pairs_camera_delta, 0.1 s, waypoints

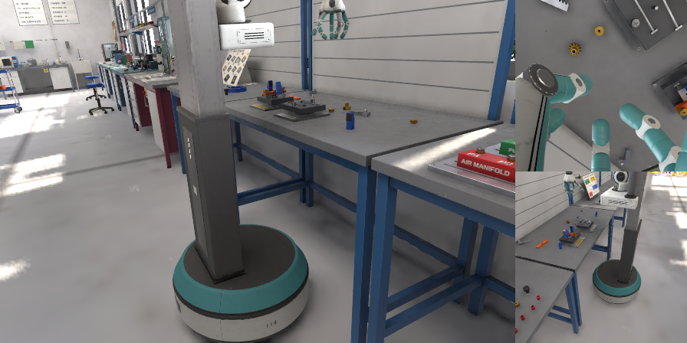R 314 -578 1479, 6 93 36, -42 -30 86, 37, tips 0 -26 146, 112 -37 129, 16 21 146, -16 21 147, -43 -14 147. Base. Camera 1150, -6 -93 -35

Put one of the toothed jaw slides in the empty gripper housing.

position x=-1 y=+0 z=+2 rotation rx=-0.1 ry=+0.1 rz=-0.1 grip=+1 thumb thumb_x=+0 thumb_y=+0 thumb_z=+0 middle middle_x=+0 middle_y=+0 middle_z=+0 ring ring_x=+0 ring_y=+1 ring_z=+0 little little_x=+0 little_y=+0 little_z=+0 | base forward=-2 left=+40 turn_left=+0.0
